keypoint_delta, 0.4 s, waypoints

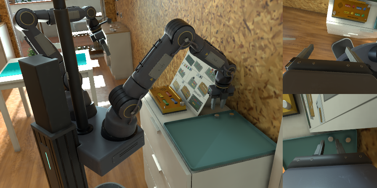R 336 607 1095, -5 98 21, 99 1 17, 36. L -224 369 1388, 29 95 10, 32 0 -95, 110. Base. Camera 1493, -3 43 90, 100 7 0

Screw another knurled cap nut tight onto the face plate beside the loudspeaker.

R504551502496501492503499503 L500500500 B500500500
